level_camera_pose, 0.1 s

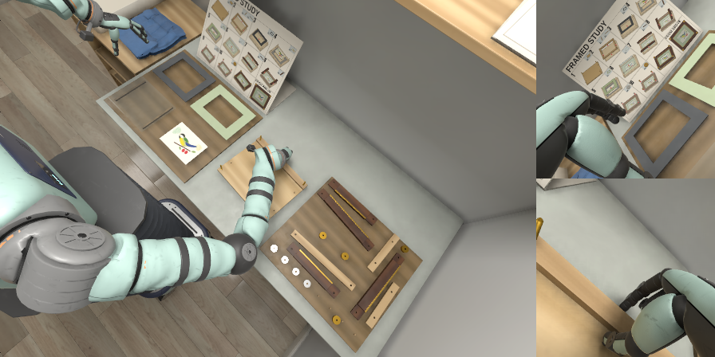R 117 845 386, -3 100 2, 78 1 63, 16, tips 13 20 104, 13 61 105, 6 38 53. L -376 626 664, 1 100 0, -78 0 -63, 81, tips 13 10 103, 18 -89 104, 3 -89 105. Base. Camera 871, 8 93 35, 100 -8 0
R529711346497600502578501563016t500500500i500500500m500500500 L406657416501600500422500437081t500500500i500500500m500500500 B500500500

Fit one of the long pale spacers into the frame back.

R529709346497600502578501563017t501500500i501500500
